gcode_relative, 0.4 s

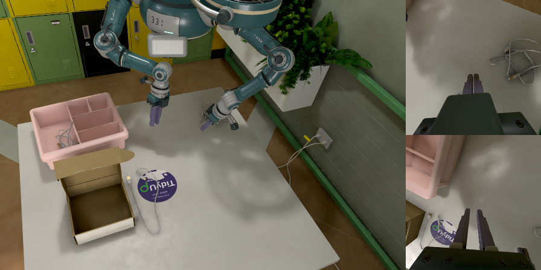R 254 31 853, 17 -6 -98, -92 34 -18, 16. L 145 205 808, -10 -41 -91, -97 23 1, 2. Camera 1058 471 1762, -66 -19 -72, -38 92 10

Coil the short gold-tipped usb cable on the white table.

T2 G91 G1 X14.0 Y3.8 Z13.3 A-0.2 B-0.8 C-3.3 S6.1
